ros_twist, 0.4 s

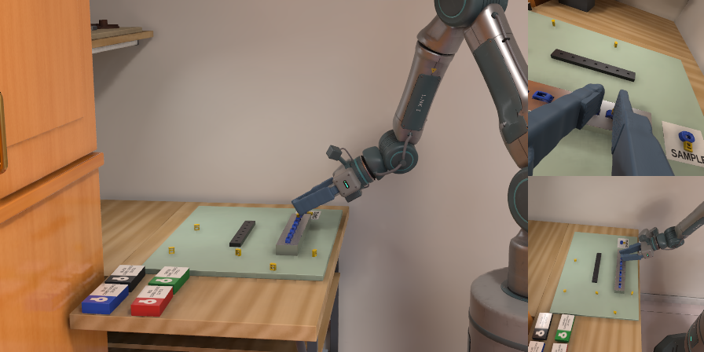R 594 -140 70, 82 26 -50, 30 -95 0, 17. Base. Camera -192 1583 536, 44 -87 -21, -89 -45 -1

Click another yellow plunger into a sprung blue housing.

twist: {linear: {x: 0.000, y: 0.000, z: -0.012}, angular: {x: 0.00, y: 0.00, z: 0.00}}
gripper: {position: 0.017}
cmd_vel: {linear: {x: 0.000, y: 0.000}, angular: {z: 0.000}}
